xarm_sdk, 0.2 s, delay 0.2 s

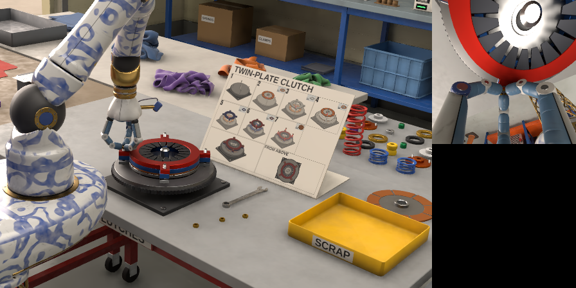R 423 141 106, -1 0 -100, -85 -53 1, 8, tips 0 -12 132, 10 6 132, -11 6 132. Base. Camera -721 -1141 822, 71 60 -37, 66 -75 6
arm.set_servo_cartesian([423.0, 141.4, 106.0, 179.5, 0.4, -58.3])
arm.set_gripper_position(48)
arm.move_thumb(0.0, -12.0, 132.1)
arm.move_index(9.5, 6.1, 132.2)
arm.move_middle(-11.2, 6.0, 132.3)
base.move(0.0, 0.0, 0.0)

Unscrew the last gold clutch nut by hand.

arm.set_servo_cartesian([422.4, 141.2, 103.4, 179.6, 0.4, -58.3])
arm.set_gripper_position(51)
arm.move_thumb(0.0, -13.2, 132.4)
arm.move_index(10.1, 6.3, 132.6)
arm.move_middle(-11.6, 6.5, 133.1)
base.move(-0.1, 0.0, 0.0)
